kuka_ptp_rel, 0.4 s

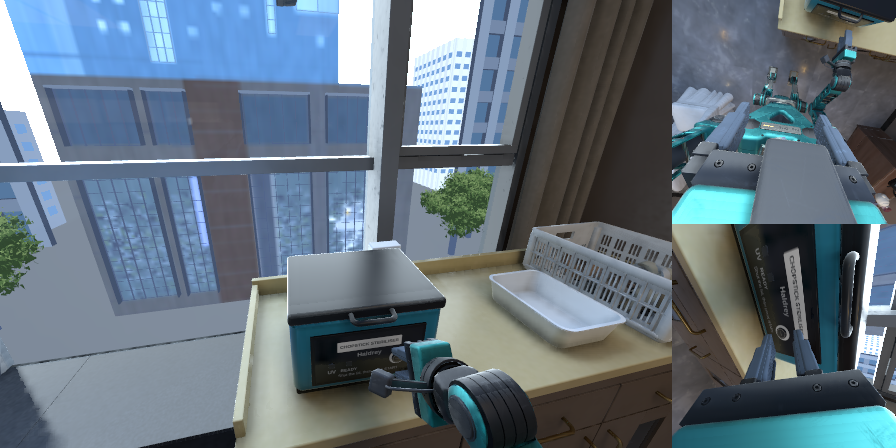R joints -4 0 -4 137 -3 -79 94, 447 -211 134, 81 0 -59, 59 -2 81, 28. L joints 160 8 -106 65 -23 115 -117, 283 23 592, 0 0 -100, 0 -100 0, 94. Torso joints 257. Camera 131 -20 522, 92 -20 -34, -21 -98 0

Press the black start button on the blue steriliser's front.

R: PTP_REL {A1 -6.23, A2 1.04, A3 2.65, A4 -10.13, A5 1.27, A6 19.80, A7 -0.49}
L: PTP_REL {A1 0.04, A2 0.04, A3 0.01, A4 0.06, A5 0.02, A6 -0.01, A7 0.03}
